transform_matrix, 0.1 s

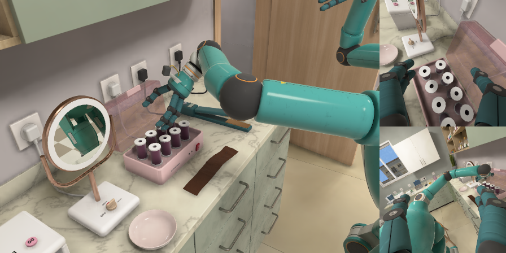R 295 -110 449, 6 99 -9, 93 -9 -36, 126, tips 0 -75 146, 12 74 147, -12 74 147. L 659 346 180, 39 66 -64, 89 -44 9, 111, tips 0 65 146, 12 -63 147, -12 -63 147. Camera 75 906 623, 54 -66 -52, -80 -60 -5
right matrix: 0.365 0.929 0.064 0.295 0.058 -0.091 0.994 -0.110 0.929 -0.359 -0.087 0.449; gripper: 0.126; thumb: 0.000 -0.075 0.146; index: 0.012 0.074 0.147; middle: -0.012 0.074 0.147
left matrix: 0.220 0.894 0.390 0.659 0.606 -0.439 0.663 0.346 0.764 0.090 -0.639 0.180; gripper: 0.111; thumb: 0.000 0.065 0.146; index: 0.012 -0.063 0.147; middle: -0.012 -0.063 0.147

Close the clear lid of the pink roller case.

left matrix: 0.266 0.866 0.423 0.675 0.572 -0.495 0.654 0.349 0.776 0.068 -0.627 0.203; gripper: 0.112; thumb: 0.000 0.065 0.145; index: 0.012 -0.064 0.147; middle: -0.012 -0.064 0.147
